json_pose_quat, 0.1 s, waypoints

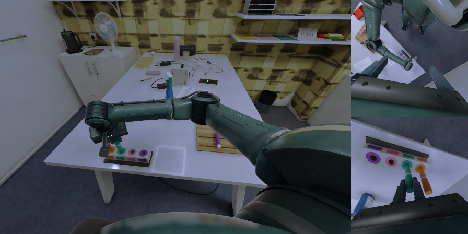R 532 -8 124, 37 -4 -93, 10 99 0, 18. L 283 -31 613, 0 0 -100, 0 100 0, 110. Base. Head -30 41. Camera 99 -42 557, 66 -37 -65, -49 -87 0
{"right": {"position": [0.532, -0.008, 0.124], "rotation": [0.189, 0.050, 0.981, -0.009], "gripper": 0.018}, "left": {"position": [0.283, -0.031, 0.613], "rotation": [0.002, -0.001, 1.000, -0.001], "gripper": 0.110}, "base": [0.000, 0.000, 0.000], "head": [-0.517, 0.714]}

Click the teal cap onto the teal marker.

{"right": {"position": [0.531, -0.010, 0.132], "rotation": [0.174, 0.049, 0.983, -0.014], "gripper": 0.000}, "left": {"position": [0.287, -0.031, 0.613], "rotation": [0.000, -0.001, 1.000, -0.001]}, "head": [-0.510, 0.714]}
